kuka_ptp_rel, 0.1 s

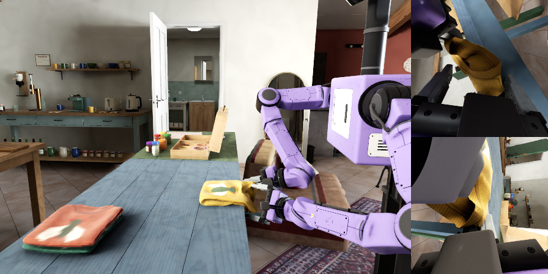R joints 92 -4 40 115 -97 -140 118, 439 -65 823, 92 -26 -31, 30 -8 95, 8. L joints 1 52 122 121 -81 23 160, 414 52 803, 73 -66 -18, 22 47 -85, 94. Torso joints 733. Base. Camera 401 956 1197, 19 -96 -19, -98 -20 0

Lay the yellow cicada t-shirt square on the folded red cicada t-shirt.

R: GRIP(6.1)
L: PTP_REL {A1 0.23, A2 0.21, A3 -0.11, A4 0.31, A5 0.71, A6 0.13, A7 -0.58}
L: GRIP(93.7)
